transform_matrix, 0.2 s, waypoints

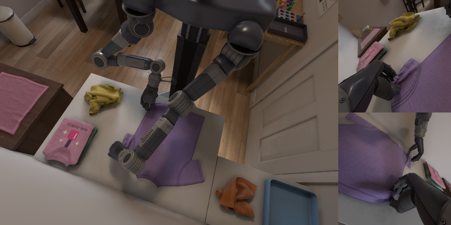R 259 -86 795, 2 0 -100, 100 1 2, 20, tips 16 33 122, 21 67 125, 4 69 124, -12 67 122, -28 69 109. L 557 -113 795, -1 -2 -100, 23 97 -2, 20, tips 16 -33 123, 21 -67 125, 4 -68 125, -12 -65 122, -27 -67 109. Base. Camera 628 104 1615, -41 -9 -91, -37 92 7
right matrix: -0.015 1.000 0.019 0.259 1.000 0.015 0.005 -0.086 0.004 0.019 -1.000 0.795; gripper: 0.020; thumb: 0.016 0.033 0.122; index: 0.021 0.067 0.125; middle: 0.004 0.069 0.124; ring: -0.012 0.067 0.122; little: -0.028 0.069 0.109
left matrix: -0.974 0.228 -0.005 0.557 0.228 0.974 -0.020 -0.113 0.001 -0.021 -1.000 0.795; gripper: 0.020; thumb: 0.016 -0.033 0.123; index: 0.021 -0.067 0.125; middle: 0.004 -0.068 0.125; ring: -0.012 -0.065 0.122; little: -0.027 -0.067 0.109
base: 0.000 0.000 0.000

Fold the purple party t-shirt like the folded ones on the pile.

right matrix: -0.018 1.000 0.017 0.260 1.000 0.018 0.003 -0.086 0.003 0.018 -1.000 0.794; gripper: 0.014; thumb: 0.016 0.036 0.122; index: 0.021 0.063 0.125; middle: 0.004 0.068 0.124; ring: -0.012 0.064 0.122; little: -0.027 0.067 0.109
left matrix: -0.974 0.228 -0.006 0.557 0.228 0.974 -0.017 -0.111 0.002 -0.018 -1.000 0.793; gripper: 0.013; thumb: 0.016 -0.037 0.123; index: 0.021 -0.063 0.125; middle: 0.004 -0.065 0.125; ring: -0.012 -0.064 0.122; little: -0.027 -0.064 0.109
